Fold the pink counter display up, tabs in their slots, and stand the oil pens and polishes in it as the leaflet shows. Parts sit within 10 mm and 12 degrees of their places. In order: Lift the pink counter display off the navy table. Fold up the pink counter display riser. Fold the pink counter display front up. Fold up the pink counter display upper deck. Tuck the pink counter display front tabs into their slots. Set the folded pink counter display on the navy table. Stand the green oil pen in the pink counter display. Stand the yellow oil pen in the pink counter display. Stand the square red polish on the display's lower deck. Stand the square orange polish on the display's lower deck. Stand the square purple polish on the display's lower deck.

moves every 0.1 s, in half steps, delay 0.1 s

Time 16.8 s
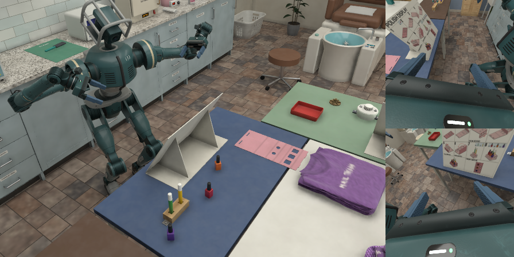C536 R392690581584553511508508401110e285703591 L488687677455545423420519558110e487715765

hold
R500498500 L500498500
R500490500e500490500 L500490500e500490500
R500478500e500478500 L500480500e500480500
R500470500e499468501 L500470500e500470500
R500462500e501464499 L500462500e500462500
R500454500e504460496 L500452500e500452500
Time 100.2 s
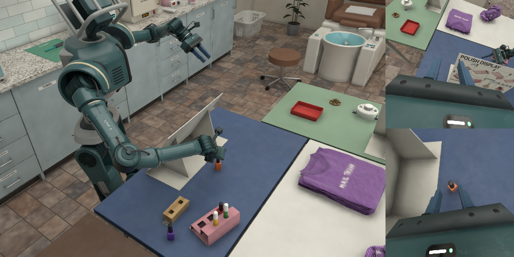C536 R518739527522576561594501466040e440683464 L511663614568562460449500414040e438660695

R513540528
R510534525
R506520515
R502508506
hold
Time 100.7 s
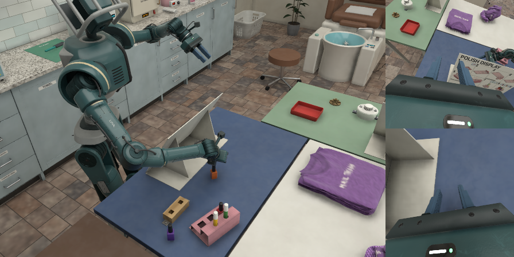C536 R521748533522576561594500466040e443686470 L511664614568562460449500414040e438660695

hold
hold
R495466484
R489434468
R483430450
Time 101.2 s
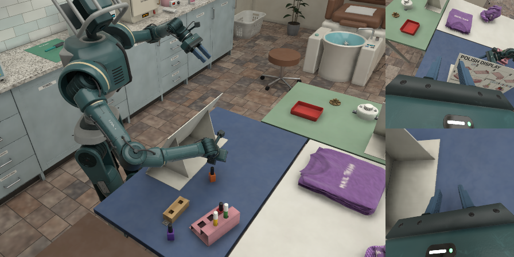C536 R520741530522576561594500465040e441684466 L512664614568562460449500414040e438660695

R478454446
R486476463
R495492486
hold
hold
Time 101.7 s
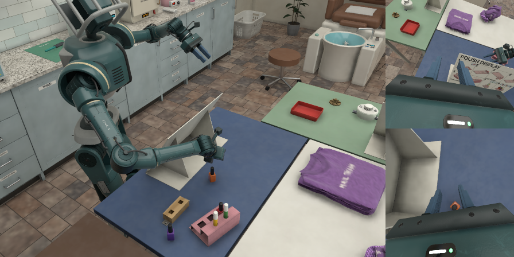C536 R517734522522576561594500466040e437680460 L511664614568562460449500414040e438660695

R500500500
hold
R498502497
R488512474500510500500
R478524449500520500500
R476538443500522500500
R483546456502520499500
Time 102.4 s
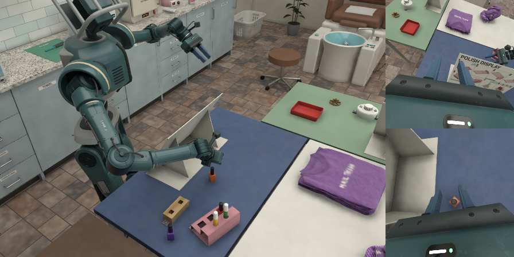C536 R513738515527576558590500457040e430680455 L511663614568562460449500414040e438660695

R498548487500514500500
R509542513
R511526519
R506512508
hold
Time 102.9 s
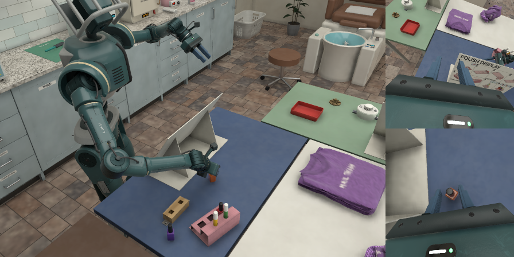C536 R514748514532576556587500450040e430684457 L512664614568562460449500414040e438660695

hold
hold
R500500500500500500460
hold
hold
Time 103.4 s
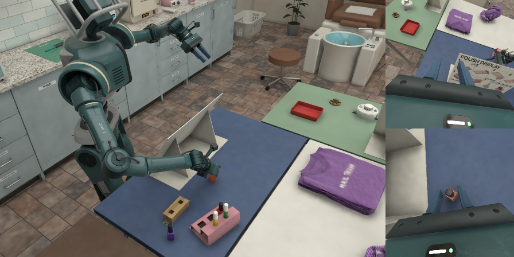C536 R514748514532576556587500450029e430684457 L511663614568562460449500414040e438660695

hold
hold
hold
R500498500
R500488500
R500472497500504500500
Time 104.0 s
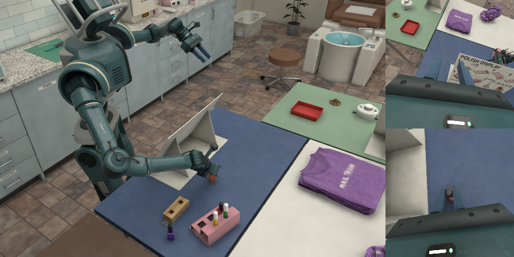C536 R514748514532576556587500450015e430683457 L511663614568562460449500414040e438660695

R502448479500528500500
R502432452500552500500
R499446414502566499500
R496470382502570499500
R493488364502568499500
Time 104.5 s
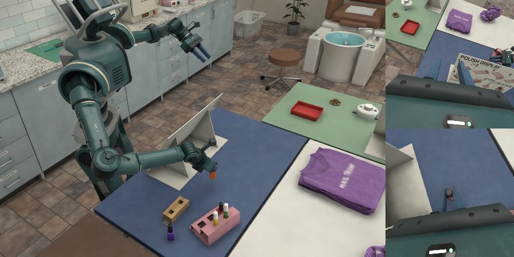C536 R514735501551577540562500422015e419674446 L511663614568562460449500414040e438660695

R492492360502568499500
R492494360500568500500
R491494365500566500500
R491494383500556500500
R491496410500544500500
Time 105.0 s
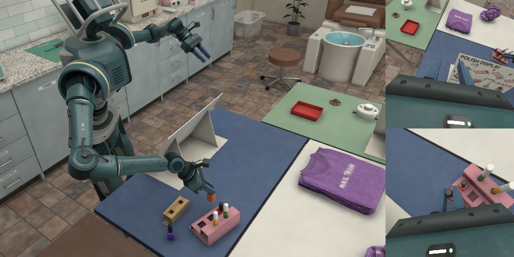C536 R511733465565576504507500400015e408667441 L511663614568562460449500414040e438660695

R493498450500526500500
R497502482
R500518500
R501532502
R501528502
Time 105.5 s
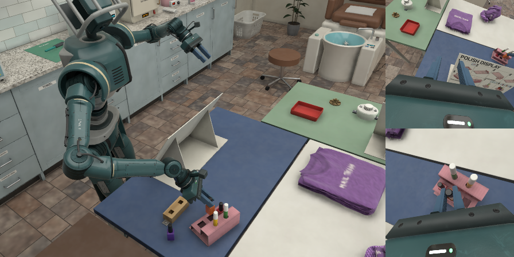C536 R510735456564576495492500400015e407669441 L511663614568562460449500414040e438660695

R500512500
hold
hold
hold
hold
R503502498500502500500
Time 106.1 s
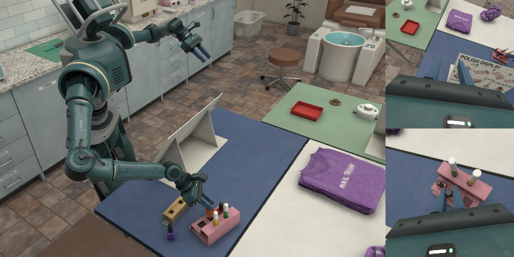C536 R511737456565576495492500400015e407670441 L511663614568562460449500414040e438660695

R506504495e508500501
R508506494500502500500
R505506494500502500500
R503510498
R502510499
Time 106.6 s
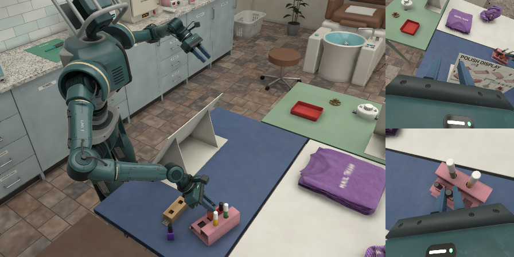C536 R512739455564576493490500401015e409671442 L511663614568562460449500414040e438660695

R500512500
R500512500
R500510500
R500510500
R500512500
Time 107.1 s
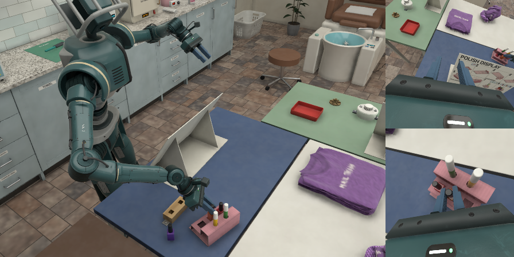C536 R512742455564576493490500401015e410672443 L511663614568562460449500414040e438660695

R500512500
R500510500
R498510501
R498510501
R500510500
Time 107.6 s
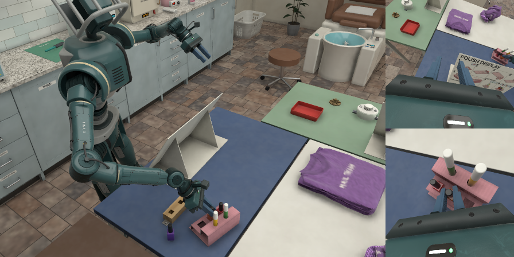C536 R512745455564576494490500401015e410674444 L511663614568562460449500414040e438660695

R502510499
R500510500
R500510500
R500510500
R500510500
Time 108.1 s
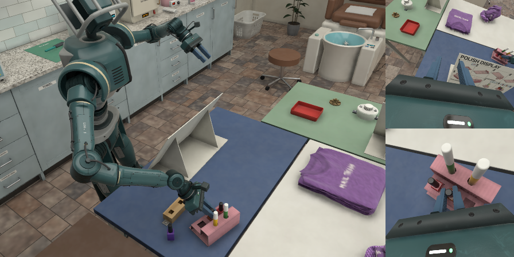C536 R512747455565576494490500401015e410675444 L511663614568562460449500414040e438660695

R500500500
hold
hold
hold
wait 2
R500500500500500500510
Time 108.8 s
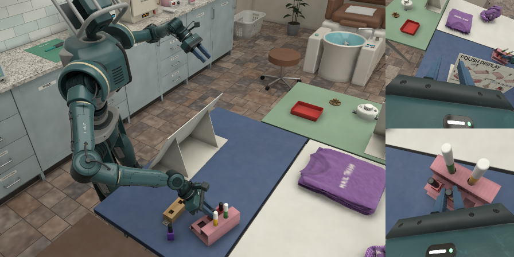C536 R512747455564576493490500401015e410675444 L511663614568562460449500414040e438660695

R500500500500500500508
hold
hold
R493484500
R478456501500502500500
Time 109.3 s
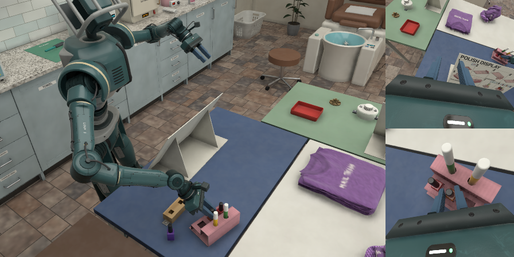C536 R512746455564576494490500401023e409674444 L512664614568562460449500414040e438660695

R452440493500506503517
R423444479503510508500
R401464466504514512500
R389482457503518515500
R385492455503520515500
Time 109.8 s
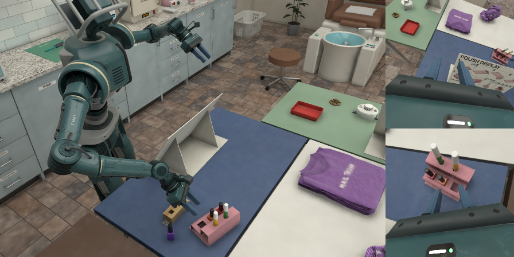C536 R491734449557581489480500402040e397653436 L511663614568562460449500414040e438660695

R385494455505520516500
R396496459503518515500
R416498467504516512500
R444500477503510508500
R475500489501504504500
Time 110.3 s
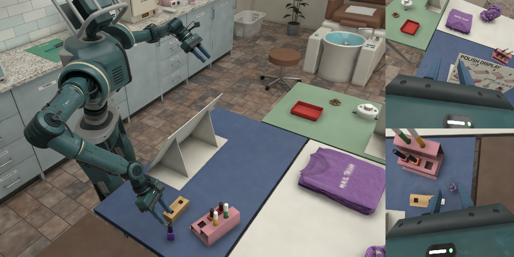C536 R467733440546587484466500406040e392630436 L511663614568562460449500414040e438660695

R493500498
hold
hold
R507522502
R514544505
R518554501
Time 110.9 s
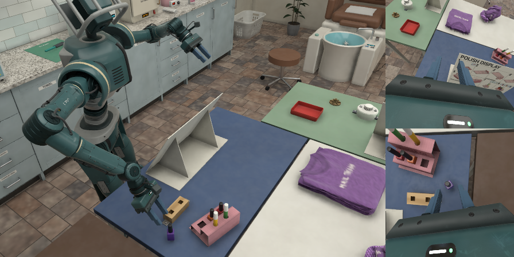C536 R467736440545588483466500406040e393635436 L511663614568562460449500414040e438660695

R520550497
R522546496
R519538496
R512522496
R505508496
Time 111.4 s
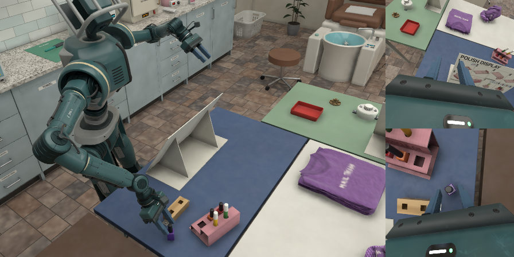C536 R472748439545588483466500406040e395648436 L511663614568562460449500414040e438660695

hold
hold
R500500500500500500460
hold
hold
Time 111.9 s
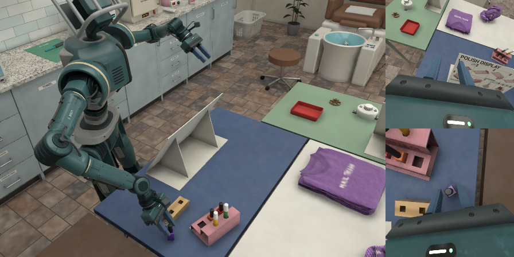C536 R472748439545588483465500406027e395649436 L511663614568562460449500414040e438660695

hold
hold
hold
R500498500
R500488500
R501474502500504500500
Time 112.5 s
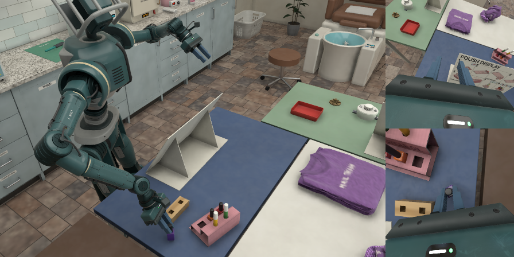C536 R472748439545588483465500406015e395648436 L511663614568562460449500414040e438660695

R511450502500528500500
R524436505502552499500
R549444513502564499500
R574464523501570502500e550612518
R591480530501570502500e584638538
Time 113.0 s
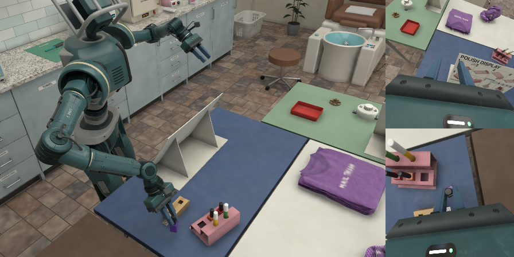C536 R480735441536588468433500426015e399657437 L511663614568562460449500414040e438660695

R594486533500566500500
R580490531500556500500
R559492524500542500500
R531496512499524498500
R511502505
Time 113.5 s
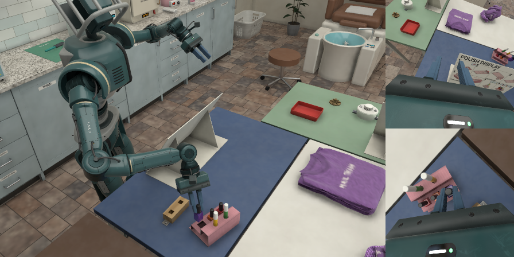C536 R500732447516588455406500467015e422678449 L512664614568562460449500414040e438660695

R500518500
R500532500
R500528500
R500512500
hold
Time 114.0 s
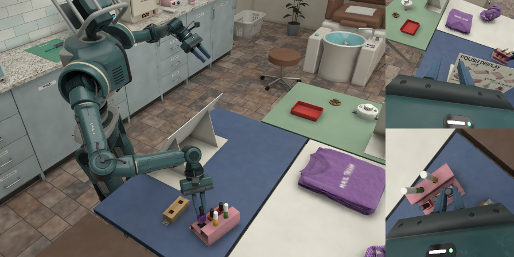C536 R500737447515588454405500469015e422680450 L511664614568562460449500414040e438660695

hold
hold
R502500499500502500500
R502504496500504500500
R504508495500504500500
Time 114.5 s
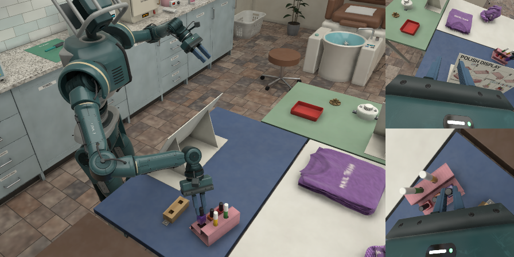C536 R501738447515588454405500470015e422680451 L511663614568562460449500414040e438660695

R504508495500504500500
R503510498500504500500
R502510499
R500512500
R500512500
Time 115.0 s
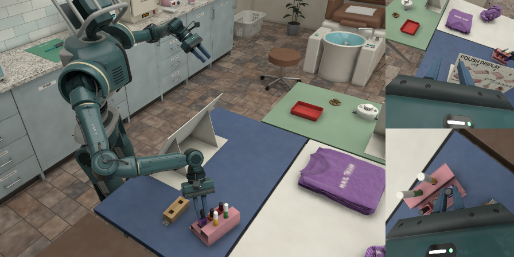C536 R501741446514588454404500472015e423681452 L511663614568562460449500414040e438660695

R500512500
R500512500
R500512500
R500512500
R500512500
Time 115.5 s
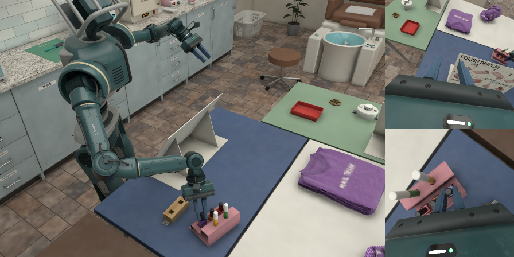C536 R501744446514588454404500472015e423683453 L511663614568562460449500414040e438660695

R500512500
R500510500
R500512500
R500512500
R498512501
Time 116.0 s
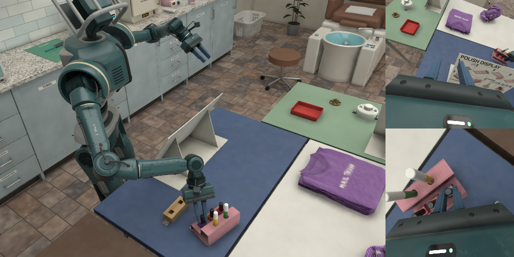C536 R501747446514588454404500472015e423684454 L511663614568562460449500414040e438660695

R498508501
R500504500
hold
hold
R500500500500500500500
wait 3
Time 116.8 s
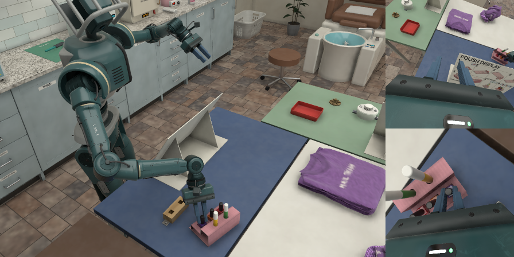C536 R501748446514588454404500472015e423684454 L511664614568562460449500414040e438660695

R500500500500500500510
R500500500500500500509
hold
hold
R500490503
R497466510
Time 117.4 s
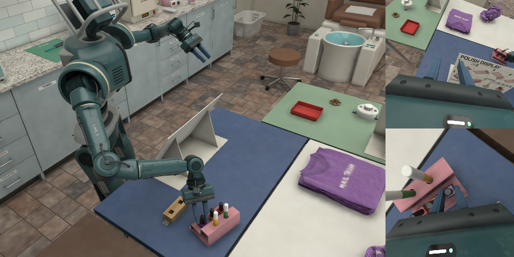C536 R501748447514588454404500472024e423684454 L511663614568562460449500414040e438660695

R492438516500500500516
R482418523
R472406526
R461404528
R456406527
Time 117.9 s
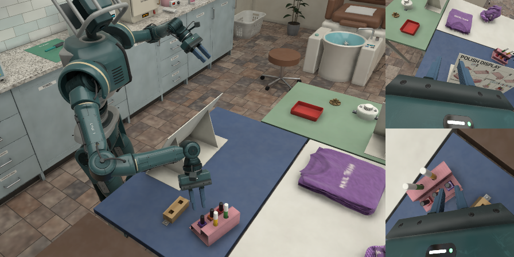C536 R497729452514587453404500472024e420677448 L511663614568562460449500414040e438660695

R453408527e484452472
R456414525e488450474
R464432519e493460480
R475454513e496472488
R488478507
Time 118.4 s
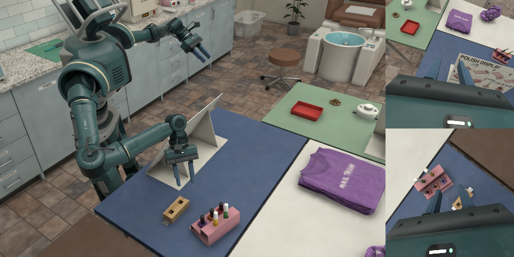C536 R486707458514587453404500472040e417666442 L511664614568562460449500414040e438660695

hold
hold
R500500500
hold
hold
